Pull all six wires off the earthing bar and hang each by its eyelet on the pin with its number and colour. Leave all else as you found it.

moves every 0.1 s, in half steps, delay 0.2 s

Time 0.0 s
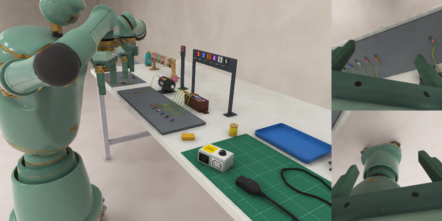C522 R451562452499600500490500401110e441527383 L457568522499600500510500599110e462527593

hold
R497492501e492484497 L497492501e494488501
R496476500e480458497 L497476501e483464504
R494460501499500497500e471436498 L494460501499500497500e476446504
R494452501e469432500 L496452500e475442503
R498456499500500500500e471438501 L500456500e477444502
R503468499e478452501 L503470499e483456501
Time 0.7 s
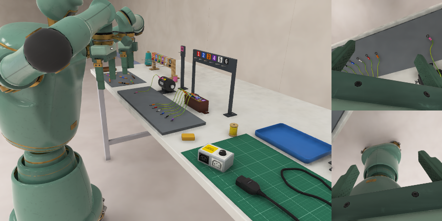C522 R450554452501600500490500401110e436516383 L456561522501600500510500599110e457518593

R504486500e488474500 L503486499501500503500e492476502
R502498501 L502496501
hold
R498498499500500500500
R498496499
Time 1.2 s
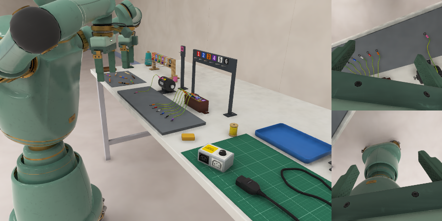C522 R451551452500600500490500401110e433509383 L457557522499600500510500599110e455512594

hold
B499496500
B498488500
B496478500
B494469500
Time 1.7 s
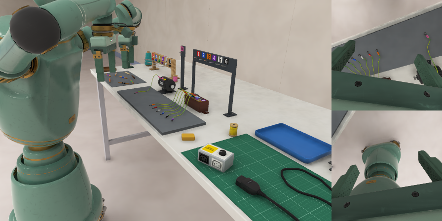C522 R450551450500600500490500401110e432509381 L457557521499600500510500599110e454512592

B492462500
B491455500
L498500499 B490450500
B490445500
B489443500
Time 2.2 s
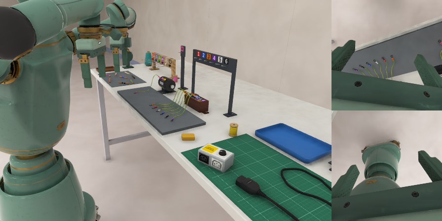C522 R444550429500600500490500401110e426509360 L450557500499600500510500599110e448512571

B489443500
B489444500
B490446500
B490451500
B491457500
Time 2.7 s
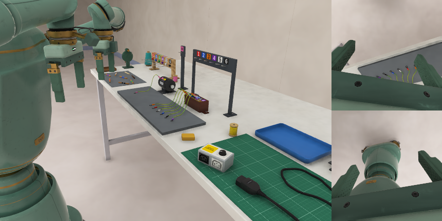C522 R435551400500600500490500401110e418509332 L442557471499600500510500599110e440512543

B493465500
B495473500
B497482500
hold
hold
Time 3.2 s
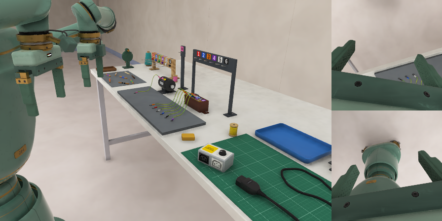C522 R430551384500600500490500401110e413509315 L437557454499600501510499599110e435512526

hold
hold
hold
hold
L498500499499500502500
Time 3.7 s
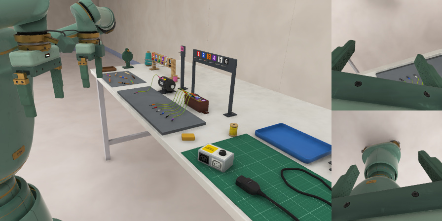C522 R430551383500600500490500401110e412509315 L437557454499600500510500599110e435512526

L497502493495500504500
L496504488491498506500e500504504
L494504482488496509500e498502503
L491504476483496513500e497506508
L489504468478494517500e499508506
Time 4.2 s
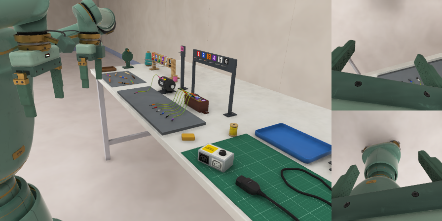C522 R430550384500600500490500401110e413509315 L436558452495600495509506599110e435513526

L490502463476492520500e497510512
L490498456471488524500e497512512
L491494450465484526500e495514516
L495488443460478530500e496518514
L505478439457472532500e495520516
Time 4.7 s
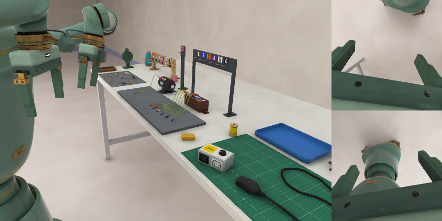C522 R430551384500600500490500401110e412509315 L434558441478593470496530595110e434515529

L514468436454466537500e494520517
L528458435451458538500e492522521
L548448438449450541500e493526519
L570444447449444544500e491526523
L595442460448436546500e490526520
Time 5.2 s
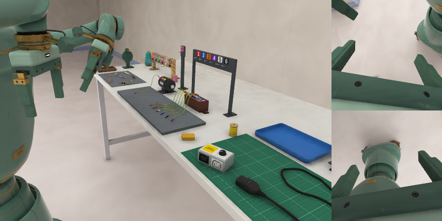C522 R430551384500600500490500401110e413509315 L439549425470562428453556568110e433520532

L621446479449428548500e487522520
L644456502451422549500e487522520
L665474529455416550500e486526522
L679496561458412552500e486528522
L680516593461408551500
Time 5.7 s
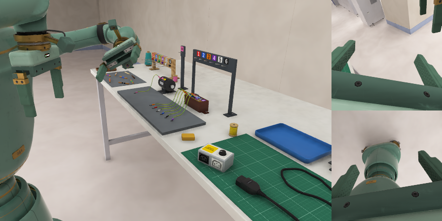C522 R430551384500600500490500401110e413509315 L473538421511519402408539498110e430526537

L674532622468406548500
L656516636471408539500e485510517
L630494639476412527500e487502513
L604494644481416526500e488498511
L580504648487420529500e489494510
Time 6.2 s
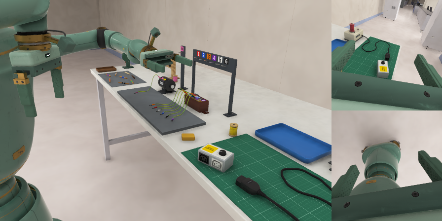C522 R431550384500600500490500401110e412509315 L515541451575510435435495424110e427530542

L555522647492426532500e489496510
L530532641495432535500e494500506
L508540632498440537500e494498506
L488544617502446539500e495494504
L476542603504452540500e496492502
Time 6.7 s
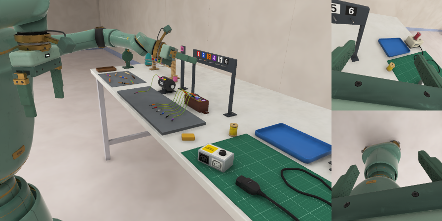C522 R430551384500600500490500401110e413509315 L528547488594533489496478403110e424529544

L466540589504460540500e495498504
L460538576505468538500
L457534565504472535500
L458526552504478531500
L460518541504482528500e496496502
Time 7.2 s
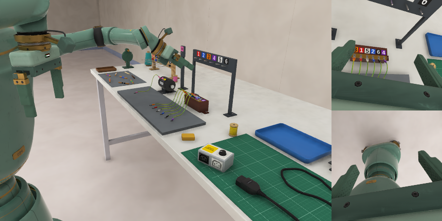C522 R431551384500600500490500401110e413509315 L520558510576562520535487407110e422528545

L463516533503486525500e500500500
L468512525503490521500e500502500
L477508519504494517500
L484504511503496511500
L491500506
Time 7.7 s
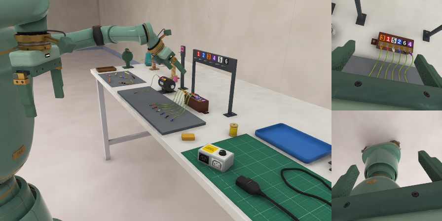C522 R430550384500600500490500401110e412509315 L511562518559575529546498411110e421528546

L496498502
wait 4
L498498499
hold
hold
L501520498500500500460
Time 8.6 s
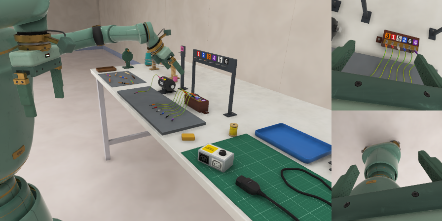C522 R430551384500600500490500401110e412509315 L510563519557576530547500412110e421528546

L507546497500500500460
L516576501500500500460
L523590505502502501460
L522574506501502503460
L517546506500502500475
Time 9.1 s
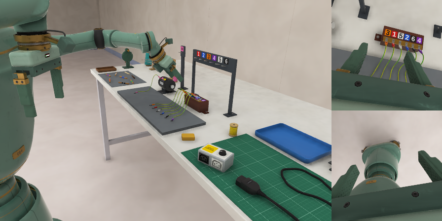C522 R430551384500600500490500401110e412509315 L513577519557576530547500412037e423533545

L510518504
hold
L498500499
L497500501
L501502503
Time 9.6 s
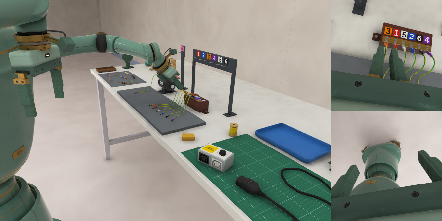C522 R430550384500600500490500401110e412509315 L516583520557577530546500411012e425535544

L509512508
L519526512
L522530514
L520524510
L512516507500500500500
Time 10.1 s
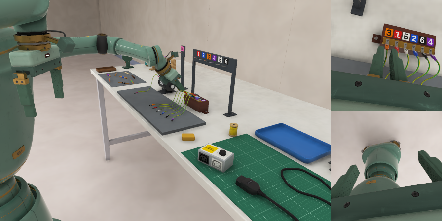C522 R431551384500600500490500401110e412509315 L519588522557577530546500411012e426537542

L507512504
hold
L502502501
hold
L500500500500500500488
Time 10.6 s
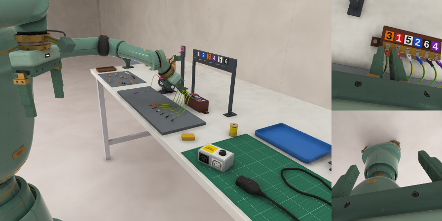C522 R430551384500600500490500401110e412509315 L521590523557577530546500411012e427539541

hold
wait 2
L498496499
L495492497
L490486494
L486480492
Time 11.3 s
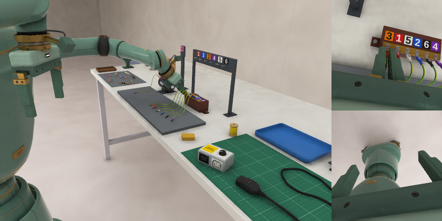C522 R431551384500600500490500401110e412509315 L521590523557577530546500411006e427539541

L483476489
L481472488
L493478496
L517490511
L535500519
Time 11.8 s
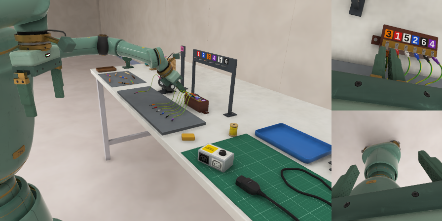C522 R430550384500600500490500401110e412509315 L518586522557577530546500411007e426537543

L540508523
L535518519
L527526514
L516524508
hold
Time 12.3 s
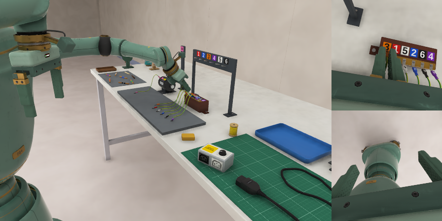C522 R430551384500600500490500401110e412509315 L527589526556577530546500411006e430539538

hold
hold
hold
hold
L499500502
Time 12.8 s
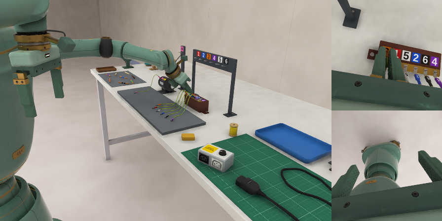C522 R430551384500600500490500401110e412509315 L529591527557577530546500411006e431540537

hold
hold
L499500502500500500510
L499500502500500500507
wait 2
L496492500497496501500
L490478496493490500500e498484503
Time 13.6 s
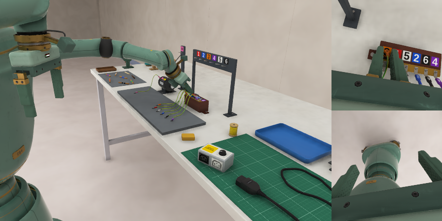C522 R430551384500600500490500401110e412509315 L529591527557577530546500411013e431540537

L481462493477470495500e496476507
L465452488451440491500e490474513
L455454489435416491500e487476513
L452466489433404491500e488480511
L456478487436400493500e494482506
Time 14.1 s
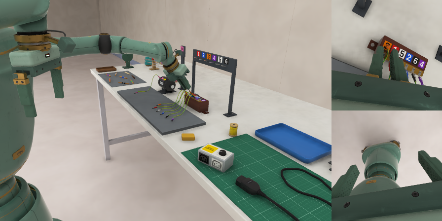C522 R430550384500600500490500401110e413509315 L522582525550583526575474440013e429535540

L458486488439398495500
L457488490443394497500
L454492490448392501500
L455498489451392503500
L458502488455390505500e493482503
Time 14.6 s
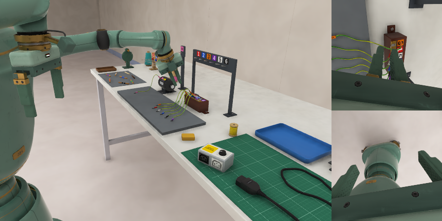C522 R430550384500600500490500401110e413509315 L511579522533593517583463541013e427531542

L457506490461388506500e497480501
L455510489466386509500e497484501
L455520489469384512500e496492502
L455528489473384514500e496492502
L457540490479394515500
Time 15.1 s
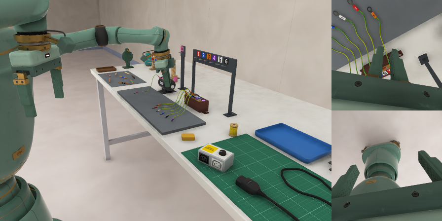C522 R430551384500600500490500401110e413509315 L500581519514599507505492600013e425527543

L461552490484410514500
L472556492491436511500
L484544495497466505500
L492526497499488502500
hold
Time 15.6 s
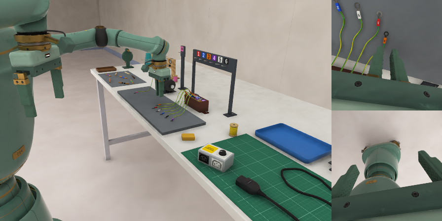C522 R431551384500600500490500401110e413509315 L491595517500600500440500580013e425529543

hold
hold
L503514495500504500500
L505528491500506500500
L504532493
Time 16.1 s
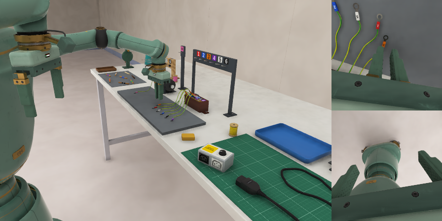C522 R430550384500600500490500401110e413509315 L491596517500600500440500580013e425530543

L502526497500502500500
L499518497
L499512497
hold
hold
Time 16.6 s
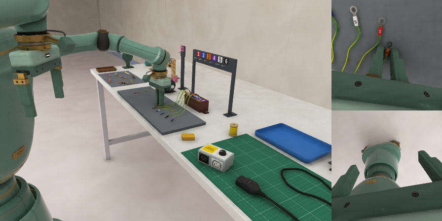C522 R430550384500600500490500401110e413509315 L492602516500600500442500581013e427533542

hold
L500502500500500500497
L500500500500500500487
hold
L499498502
L500486500501506498500
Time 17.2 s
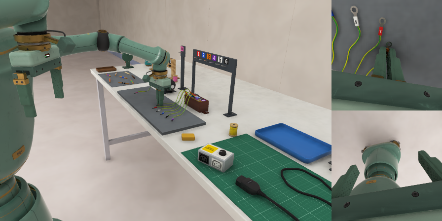C522 R430551384500600500490500401110e413509315 L492602516500600500442500581004e427533542

L503466499503514495500
L507436500506532490500
L512408503509550489500
L520386503515572488500
L528378503519588488500
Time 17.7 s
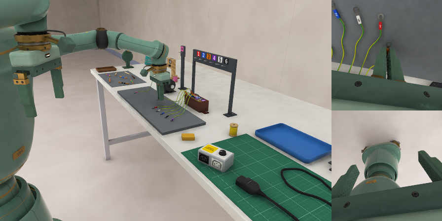C522 R430550384500600500490500401110e412509315 L494590516507600503461500592004e425529543

L539382510526598488500e505466489
L549390519533600485500e509466485
L570404539540594480500
L586418551546588479500
L579434547557588481500
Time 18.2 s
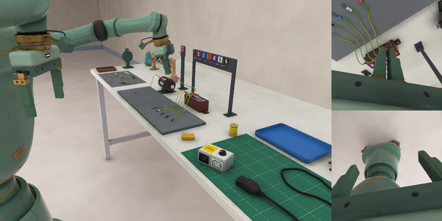C522 R430550384500600500490500401110e413509315 L506561520527595514542475587004e426521541

L563444532565590482500
L542454519573590484500
L529464511580586488500
L518476502589578489500
L514484497595568488500e473516528
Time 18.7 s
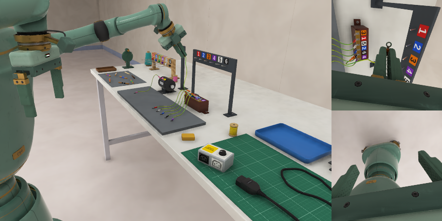C522 R430550384500600500490500401110e413509315 L521547528558575531578437506004e426523541

L512492491601558485500
L514496485605548483500
L518508483609536480500
L518514483607524479500
L513516482584514482500e517524487
